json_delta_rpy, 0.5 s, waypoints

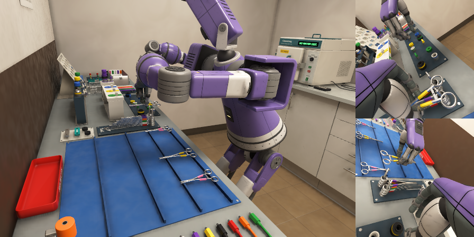R 298 -436 167, 0 0 -100, 71 70 0, 28, tips 15 25 125, 24 68 125, 6 68 125, -10 40 66. L 360 -219 134, -1 1 -100, -3 100 1, 13, tips 14 -30 124, 23 -60 125, 6 -57 125, -10 -43 56. Base. Camera 620 762 462, -37 -85 -37, -92 39 3

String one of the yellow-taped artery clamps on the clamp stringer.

{"right": {"position": {"x": 0.2, "y": -0.1, "z": -0.2}, "rotation": {"roll": 0.1, "pitch": 0.0, "yaw": 0.0}, "thumb": {"thumb_x": 0.0, "thumb_y": -0.2, "thumb_z": -0.2}, "index": {"index_x": 0.1, "index_y": -0.5, "index_z": 0.2}, "middle": {"middle_x": 0.0, "middle_y": 0.2, "middle_z": 0.1}, "ring": {"ring_x": 0.0, "ring_y": 0.0, "ring_z": 0.3}}, "left": {"position": {"x": 15.6, "y": -51.0, "z": -14.6}, "rotation": {"roll": -0.3, "pitch": -0.3, "yaw": 0.1}, "grip": 0.00, "thumb": {"thumb_x": 1.0, "thumb_y": -9.8, "thumb_z": -2.9}, "index": {"index_x": -0.4, "index_y": 5.5, "index_z": -1.8}, "middle": {"middle_x": -0.4, "middle_y": 3.3, "middle_z": -1.6}, "ring": {"ring_x": 0.0, "ring_y": 0.2, "ring_z": 0.1}}, "base": {"forward": 0.0, "left": 0.1, "turn_left": 0.0}}
